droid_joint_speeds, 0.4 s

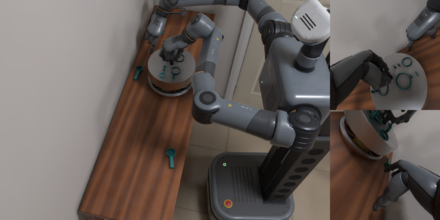R joints 14 79 -11 95 109 -63 -70, 560 -430 57, 26 -7 -96, 34 94 3, 68, tips 17 -11 123, 29 103 124, 6 44 75, -13 40 66. L joints 92 4 -74 89 52 -96 99, 473 -246 151, 0 2 -100, -100 3 0, 18, tips 18 -30 123, 25 -63 124, 6 -65 124, -14 -43 57. Torso joints 645. Base. Camera 492 737 1209, 1 -56 -83, -100 -1 0

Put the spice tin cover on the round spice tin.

[-0.02, 0.01, 0.02, 0.00, 0.01, 0.00, -0.01, 0.30, 0.000, 0.000, 0.000, 0.000, 0.000, 0.000, 0.000, 0.000, 0.000, 0.000, 0.000, 0.000, -0.09, -0.04, -0.11, -0.02, -0.09, 0.07, 0.06, 0.97, -0.003, -0.002, -0.002, 0.000, 0.002, -0.002, 0.000, 0.000, 0.000, 0.000, 0.000, 0.000, 0.000, 0.000, 0.000, 0.000]
